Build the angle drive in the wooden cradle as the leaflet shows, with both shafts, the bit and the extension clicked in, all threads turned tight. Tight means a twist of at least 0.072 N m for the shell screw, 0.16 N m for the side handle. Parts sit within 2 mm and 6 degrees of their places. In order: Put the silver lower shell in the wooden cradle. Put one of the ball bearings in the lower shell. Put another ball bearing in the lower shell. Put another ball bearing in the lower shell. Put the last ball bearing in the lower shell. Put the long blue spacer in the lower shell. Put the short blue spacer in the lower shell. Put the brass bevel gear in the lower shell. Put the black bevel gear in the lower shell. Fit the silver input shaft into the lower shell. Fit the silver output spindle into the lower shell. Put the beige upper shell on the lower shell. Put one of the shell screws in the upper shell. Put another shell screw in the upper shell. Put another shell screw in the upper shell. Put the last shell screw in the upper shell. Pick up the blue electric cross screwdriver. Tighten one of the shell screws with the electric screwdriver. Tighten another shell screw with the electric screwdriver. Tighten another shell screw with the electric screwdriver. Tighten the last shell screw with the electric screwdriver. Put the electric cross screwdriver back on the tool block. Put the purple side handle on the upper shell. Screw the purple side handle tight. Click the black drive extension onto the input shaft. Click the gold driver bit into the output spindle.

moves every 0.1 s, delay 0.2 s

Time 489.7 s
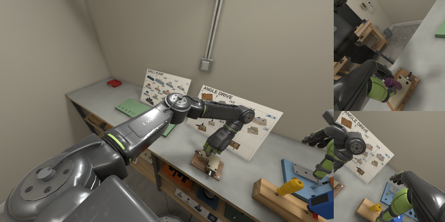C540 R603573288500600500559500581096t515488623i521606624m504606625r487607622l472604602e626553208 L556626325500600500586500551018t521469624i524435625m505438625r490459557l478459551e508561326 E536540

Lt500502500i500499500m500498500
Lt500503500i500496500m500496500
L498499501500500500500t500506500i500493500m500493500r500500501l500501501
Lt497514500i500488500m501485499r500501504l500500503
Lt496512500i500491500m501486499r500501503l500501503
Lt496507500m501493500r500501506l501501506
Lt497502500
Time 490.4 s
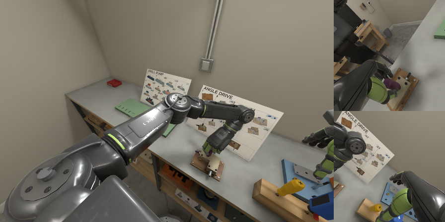C540 R604573288500600500559500581096t515488623i521606624m504606625r487607622l472604602e626553207 L556626325500600500586500551035t520477624i524427625m505428625r490459558l478459553e508561326 E536540

Lr500499503
L498498499m500501500r500500502l500500502
L498494499t499500500r500500502
L498490500
L499486500
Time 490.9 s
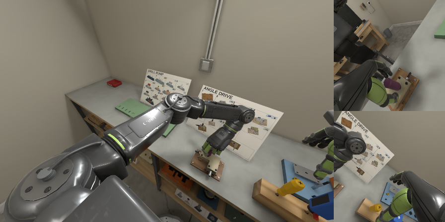C540 R604573288500600500559500581096t515488623i521606624m504606625r487607622l472604602e626553207 L556626325500600500586500551048t516485624i524422625m506421625r490460565l479461559e508561326 E536540

L499485499
L498485499
L498488500
hold
L498499500
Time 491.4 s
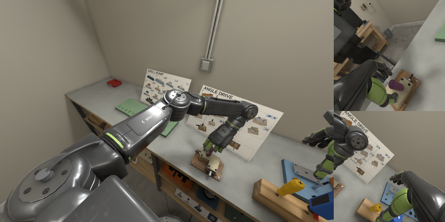C540 R604573288500600500559500581096t515488623i521606624m504606625r487607622l472604602e626553207 L556619325500600500586500551048t515485624i524422625m506421625r490460566l479461560e507558326 E536540

hold
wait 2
Li500499500
Lt500504501i499494501m500507497
Lt500513501i496485501m499524484
Lt500521500i495478500m499533465
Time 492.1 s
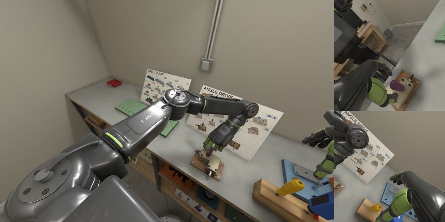C540 R604573288500600500559500581096t515488623i521606624m504606625r487607622l472604602e626553207 L556618325500600500586500551048t515485624i524421625m506422625r490460566l479461560e507557327 E536540

Lt500522498i494480497m500523459
Li495489497m501509470
Lm501502489
Lm500501494
Lm500500497
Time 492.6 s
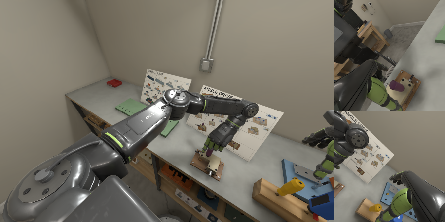C540 R604573288500600500559500581096t515488623i521606624m504606625r487607622l472604602e626553207 L556618325500600500586500551071t515512623i516396624m506456578r490460566l479461560e507557327 E536540

hold
L499499499e504492498
Re499501501 Le506485496
Le506482494
Le506485494
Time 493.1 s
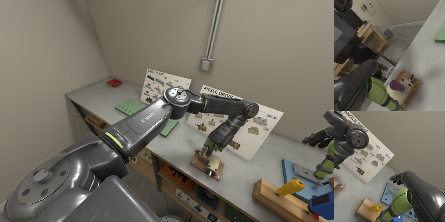C540 R604573288500600500559500581096t515488623i521606624m504606625r487607622l472604602e626552207 L556618325500600500586500551071t515512623i515395624m506456575r490460566l479461560e508553326 E536540

Le506488494
hold
hold
hold
L494494500t500491501i500509501
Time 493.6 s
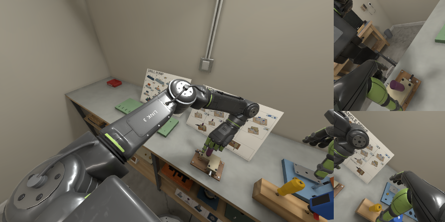C540 R604573288500600500559500581096t515488623i521606624m504606625r487607622l472604602e626552207 L556618325500600500586500551071t515512623i515395624m506456575r490460566l479461560e509548324 E536540

L489489502500499499500t500489501i500512501e492490506
L479487506498492498500t500486501i500514501e478487515
L469489510496483497500t500488500i500513500
L462491515495475496500t500488500i500513500e446501531
L460493518494470494500t500488500i500512500e436505530
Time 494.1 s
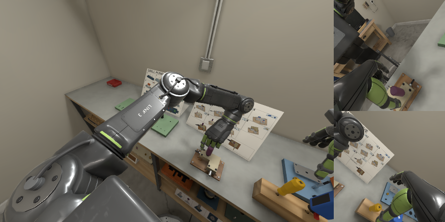C540 R603573288500600500559500581096t515488623i521606624m504606625r487607622l472604602e626552208 L550614327502600499582499558050t515498625i515410625m506456575r490460566l479461560e504544328 E536540

L461495519494467493500t500488500i500511500e434504524
L464496519495466492500t500490500i500505500e433500516
L468497518496466492500t500502500e434501509
L471497518497466491500t500496499i500508499m500500499r500500499l500500499e437504504
L473497520498466491500t500497500i500502500m500500499r499500500l500501500e437504498
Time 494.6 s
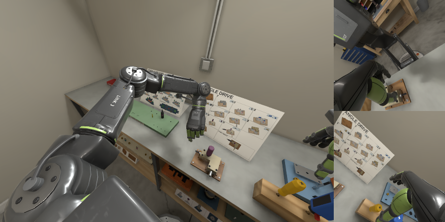C540 R604573288500600500559500581096t515488623i521606624m504606625r487607622l472604602e627552207 L532611336517598495537499593025t515481625i515425625m506456575r490460566l479461560e471543341 E536540

L475499520499467491500t501490499i501508499r500500499l500500499e441506493
L478499521501466490500t500499500i500498500m500500501r500500501l501500500e443508489
L480499520502466491500e447505485
L481499521503466491500l500500501
L483499521505466492500
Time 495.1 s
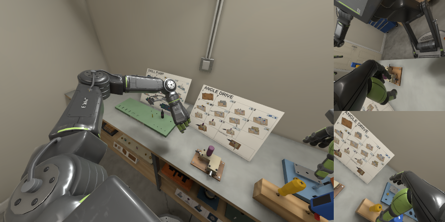C540 R604573288500600500559500581096t515488623i521606624m504606625r487607622l472604602e627552207 L520611348533594509474500597019t516477624i516430625m506456574r490460566l479461559e437546339 E536540

L485500521506465493500
L486500521507466493500
L488500521507467494500
L490500520507468496500
L492500518507472497500
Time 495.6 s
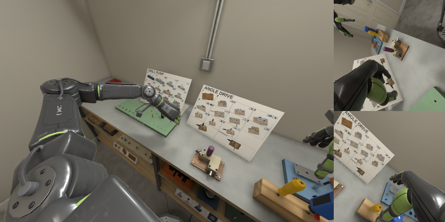C540 R604573288500600500559500581096t515488623i521606624m504606625r487607622l472604602e627552207 L511611361531586540422499562022t515479624i516428625m506456575r490460567l479461560e415549329 E536540

L493500516507476497500
L494500515506478498500e498504499
L494500516506477499500e501510502
L494501519507476500500e504511505
L493501521508474500500
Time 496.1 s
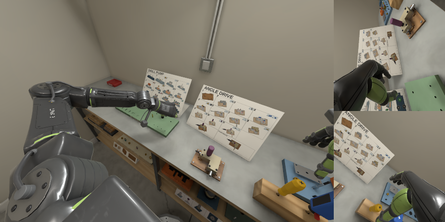C540 R604573288500600500559500581096t515488623i521606624m504606625r487607622l472604602e627552207 L507611372512580559402500520022t515479624i516428625m506456575r490460567l479461560e409550325 E536540

L493501525509470500500
L493502529510467501500
L493504532510466503500
L493506534509465504500
L492511536509465505500
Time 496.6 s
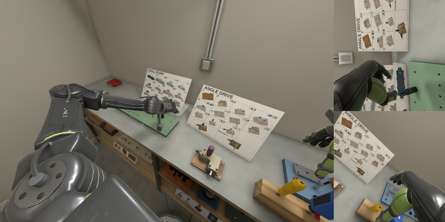C540 R604572288500600500559500581096t515488623i521606624m504606625r487607622l472604602e627552208 L502613386477570567405500467022t515479624i516428625m506456575r490460567l479461560e416554331 E536540

L491518536508467506500e555510520
L492525528506474506500
L493528518504482505500
L495525509502490503500
L497517503
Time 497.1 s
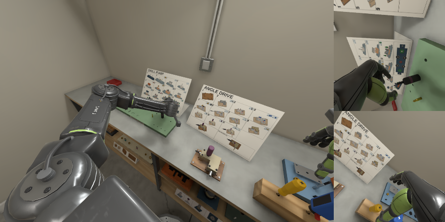C540 R604572288500600500559500581096t515488623i521606624m504606625r487607622l472604602e627552207 L496622402438559551436501423022t515479624i516428625m506456575r490460567l479461560e440559341 E536540

L498508500
L499503499
hold
hold
hold
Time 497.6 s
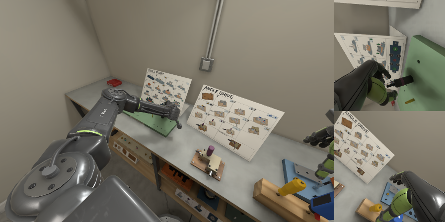C540 R604572288500600500559500581096t515488623i521606624m504606625r487607622l472604602e627552207 L495629404434558549441500419022t515479624i516428625m506456575r490460567l479461560e447564342 E536540

hold
hold
L500498498
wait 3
L499504499
L499510498501500501500
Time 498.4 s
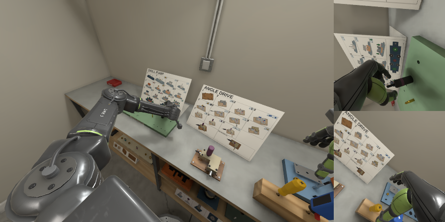C540 R604572288500600500559500581096t515488623i521606624m504606625r487607622l472604602e627552207 L496629404434558549441500419022t515479624i516428625m506456575r490460567l479461560e447564342 E536540

L499515498
L499515498
L499512499
L499510498
L499505499
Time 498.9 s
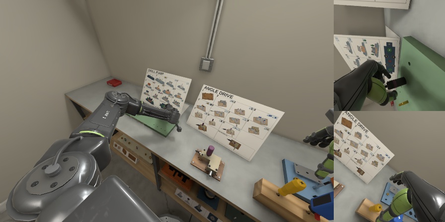C540 R604572288500600500559500581096t515488623i521606624m504606625r487607622l472604602e627552207 L495635404434557549441500419022t515479624i516428625m506456575r490460567l479461560e448568341 E536540

hold
hold
Lt500495500i500503500
hold
Lt500495500i500503500
Lt500496500i499503500
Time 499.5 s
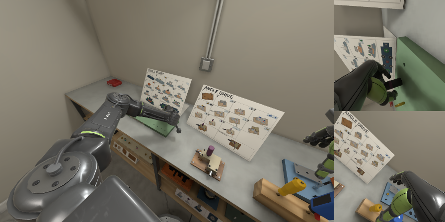C540 R604572288500600500559500581096t515488623i521606624m504606625r487607622l472604602e627552207 L495637404434557549441500419020t515478624i516428625m506456575r490460567l479461560e449569341 E536540

Lt500497500i499503500
Lt500497500i500503500
Lt500496500i500504500
Lt500501500i500504500
Li500504500
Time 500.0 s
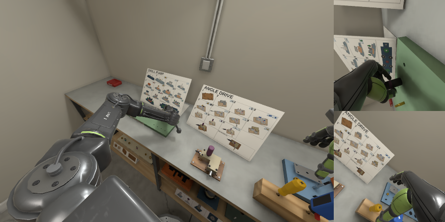C540 R604572288500600500559500581096t515488623i521606624m504606625r487607622l472604602e627552207 L495637404434557549441500419012t515472624i515433625m506456574r490460567l479461560e449569341 E536540

Li500504500
Li500504500
Li500502500
Lt500492498i501506498m500500499r500500499l500500499
Lt501485496i502512495m500500497r500500497l501500497
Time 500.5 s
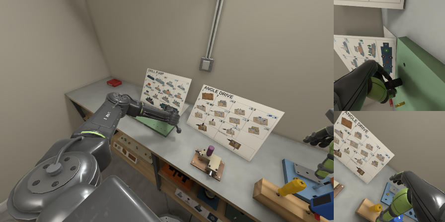C540 R604572288500600500559500581096t515488623i521606624m504606625r487607622l472604602e627552207 L495637404434557549441500419011t515473624i515438625m506456575r490460567l479461560e449569341 E536540

Lt501485496i502512496
Li502512496m500500497r500500497l501500497
Lt501486496m500500497r500500497
Li502513495m500500497r500500497l500500498
Lt501485496i502514495m500500497r500500497l500500498
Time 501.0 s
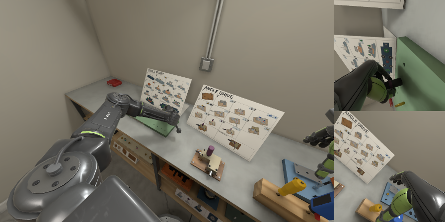C540 R604572288500600500559500581096t515488623i521606624m504606625r487607622l472604602e627552207 L495637404434557549441500419008t515471624i516439625m506456572r490460563l479461557e449569341 E536540

L500498499m500500497r500500497l500499498
L500493498m500500497r500499497l500499498
L501488497t502484495i503515495m500500497l500499498
L505485491499500497500m500500497r500499498l500499498e498491501
L511485482496500494500t502483495m500500497e497489501
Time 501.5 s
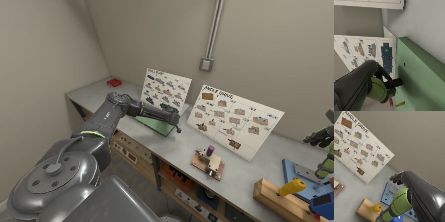C540 R604572288500600500559500581096t515488623i521606624m504606625r487607622l472604602e627552207 L495637403434557549441500419008t515470624i516440625m506456567r490460559l479460553e449569341 E536540

L517489471491499488500t501482494i502518493m500499498r500499499l500499499e493491500
L521493463487499482500e489495499
L523497460484499477500r499499499e483498497
L523499459481499474500r499499499e481499496
L522501461480499472500e476500494
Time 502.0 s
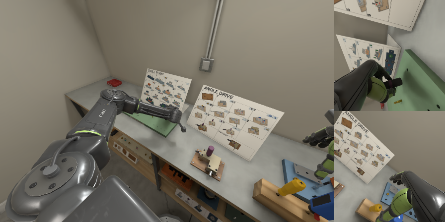C540 R604573288500600500559500581096t515488623i521606624m504606625r487607622l472604602e627552207 L504632390448576539441501419008t515470624i515439625m506455563r490459557l478458551e442565341 E536540

L521501463480499471500e476502493
L520502464480499471500e476503492
L520503464480499471500
L521503463480500471500
L521505462480500471500
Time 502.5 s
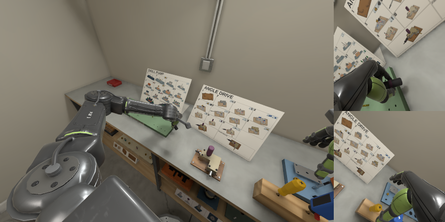C540 R604573288500600500559500581096t515488623i521606624m504606625r487607622l472604602e627552207 L516634371488599509443501418007t515470624i515439625m506455563r490458556l478458551e433565338 E536540

L523507460481499472500
L524509459483499474500
L521512463487499481500
L516515471491500487500
L510515481
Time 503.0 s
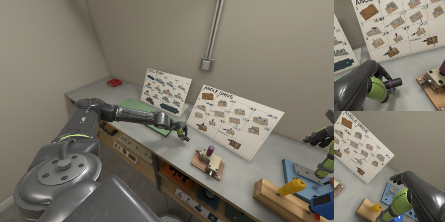C540 R604572288500600500559500581096t515488623i521606624m504606625r487607622l472604602e627552207 L530636349537589475444500417007t515470624i515439625m506455563r490458556l478458551e424572333 E536540

L504513491499500498500
L502506497
hold
hold
hold
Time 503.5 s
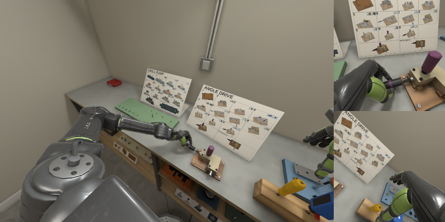C540 R604572288500600500559500581096t515488623i521606624m504606625r487607622l472604602e627552207 L535643340547582468444500417007t515470624i515439625m506455563r490458556l478458551e425580331 E536540

L499499499
hold
L500500497500498500500
L500499495501497501500
L501499493501498501500
L502498494501498501500t503482494r500499500
L503499495
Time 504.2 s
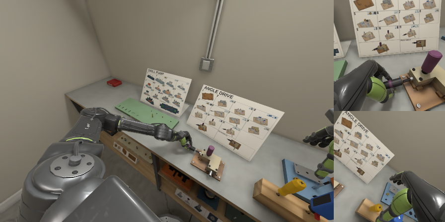C540 R604572288500600500559500581096t515488623i521606624m504606625r487607622l472604602e627552207 L535643339547583469446500416007t515470624i515439625m506455563r490458556l478458551e425581331 E536540

L503499496
L502499498
hold
hold
hold
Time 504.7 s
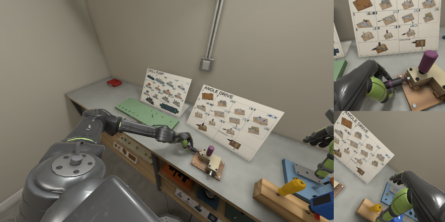C540 R604572288500600500559500581096t515488623i521606624m504606625r487607622l472604602e627552207 L536643338547583471447500415007t516470624i515439625m506455563r490457556l478458551e426582331 E536540

Lt503473489i505527487
Lt504465484i507535481
Lt504464483
Lt505464483i507536480
hold
hold
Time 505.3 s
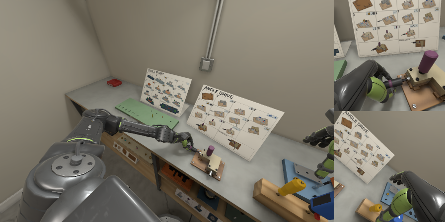C540 R604572288500600500559500581096t515488623i521606624m504606625r487607622l472604602e627552207 L536643338547583471447500415006t515469623i516440625m506455563r490457556l478458551e426582331 E536540

hold
L503499497
L506499495e507500503
L507499494
L506498495
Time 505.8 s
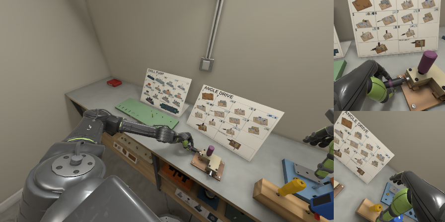C540 R604572288500600500559500581096t515488623i521606624m504606625r487607622l472604602e627552207 L537643337547583471447500415006t516469624i516440625m506455563r490457556l478458551e427583331 E536540

L504499496
hold
hold
hold
L503499496
L505499495
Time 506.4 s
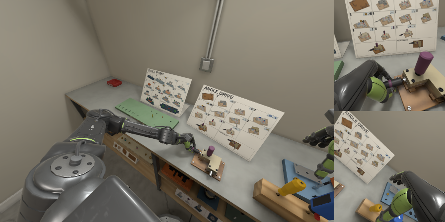C540 R604573288500600500559500581096t515488623i521606624m504606625r487607622l472604602e627552207 L540643336547583471447500415006t515469623i516440625m506455563r490457556l478458551e429583332 E536540

L507499493
L509499492
hold
hold
hold
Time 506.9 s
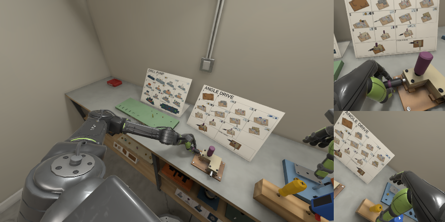C540 R604572288500600500559500581096t515488623i521606624m504606625r487607622l472604602e628552207 L541644335547584472448500415006t513468623i516440625m506455563r490457556l478458551e431584332 E536540

hold
L503498495
L499498497t510464483
L497498499
L495498501
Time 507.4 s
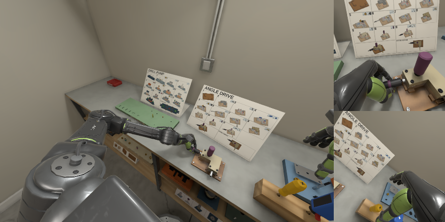C540 R604573288500600500559500581096t515488623i521606624m504606625r487607622l472604602e628552207 L541644335547584471448500415006t513469623i516439625m506455563r490457556l478458551e431584332 E536540

L495499501
hold
L498499501
hold
hold
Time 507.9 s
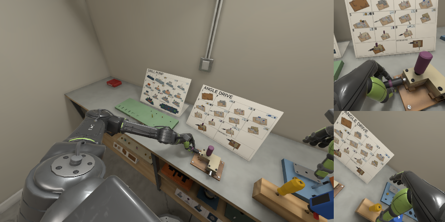C540 R604573288500600500559500581096t515488623i521606624m504606625r487607622l472604602e627552208 L539643336547583471447500415007t516469624i516440625m506455563r490457556l478458551e428583332 E536540

L500499500t505466484i507532483
L502499498t503476491i504523490
L502499498t501492498i501508498
Lt501501500i499499500
Lt500503500i499497500
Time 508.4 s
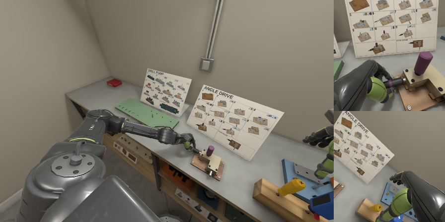C540 R604573288500600500559500581096t515488623i521606624m504606625r487607622l472604602e627552207 L539643336547583471447500415007t516469624i518439625m506455563r490457556l478458551e429584332 E536540

Lt501504500i500496500
Lt500508500i499491500m500502503r500501502l501502502
Lm500502507r500502506l500501503
Lt499504500m500501509r500502506l500502506
Lr500500502
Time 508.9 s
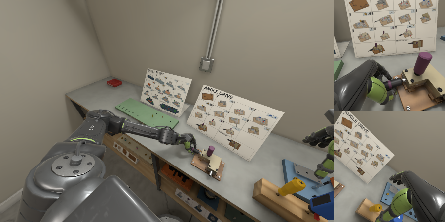C540 R604573288500600500559500581096t515488623i521606624m504606625r487607622l472604602e627552207 L540643335547583471447500415018t516477624i516431625m506456565r490458558l478459552e429584332 E536540

Lm500499504r500500502l500500503
Lm500500502r500500502l501500502
Lm500500502
Lt500499500r500500502
Lr500500502l500500501
Le504491505
Le507484509
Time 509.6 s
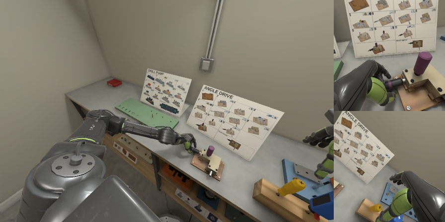C540 R604573288500600500559500581096t515488623i521606624m504606625r487607622l472604602e627552207 L540643335547583471447500415021t515479624i515428625m507457574r490459564l479461559e429584332 E536540

Le508479511
Le509481510
L500498499e510481509
Le511482508
Le512481508
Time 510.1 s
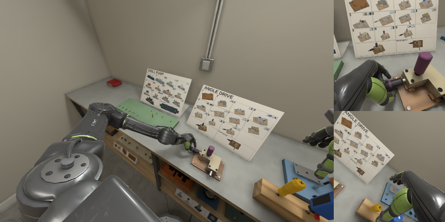C540 R604573288500600500559500581096t515488623i521606624m504606625r487607622l472604602e627552207 L540643335547583471447500415021t515478624i515428625m507457574r490459566l478461560e432576336 E536540

L500499499e513481508
Le512482507
Le510486505
hold
hold
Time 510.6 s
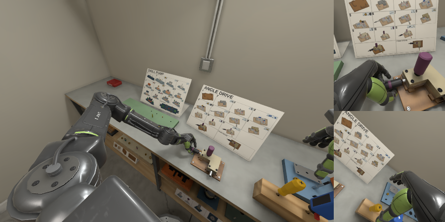C540 R604573288500600500559500581096t515488623i521606624m504606625r487607622l472604602e627552207 L539643335547583471447500415021t515478624i515428625m507457574r490459566l478461560e438567339 E536540

hold
L500494499e501495501
L500488499e499491501
L499482500e498486501
L495480503t500496500i500505500e496483500
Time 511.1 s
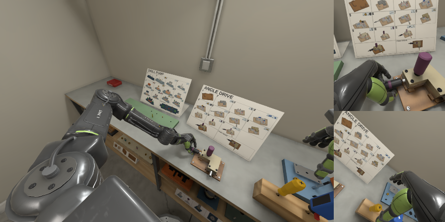C540 R604573288500600500559500581096t515488623i521606624m504606625r487607622l472604602e627552207 L539643335547583470447500415021t515478624i515428625m507457574r490459566l478461560e439564340 E536540

L487480512503501504500e491477499
Re500501501 L478482523506502508500i500505500e487475496
L470487532509504514500t500497500i500503500e486474495
L465491538513505520500t499500500i499500500e488479495
L463492540516507524500t500497500i501505499m500500499e489489495
